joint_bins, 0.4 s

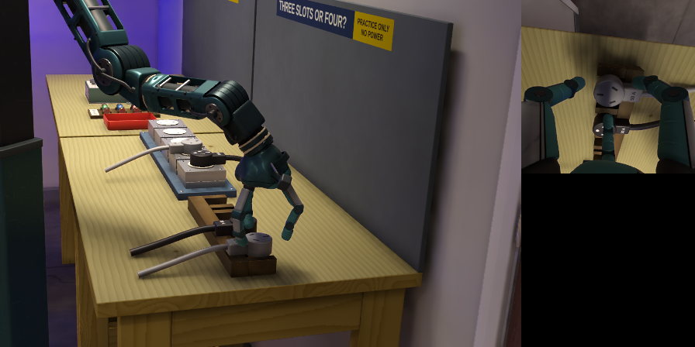R joints 100 35 58 22 -59 144, 23 -547 72, 0 0 -100, -36 93 0, 81, tips 0 -48 152, 43 25 153, -42 24 153. Torso joints 811. Base. Camera -1113 -1110 568, 86 43 -29, 46 -89 5

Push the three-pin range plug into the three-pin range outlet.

128 130 108 133 144 120 94 128 133 127 121 124 126 135 124 126 128 128 128 128
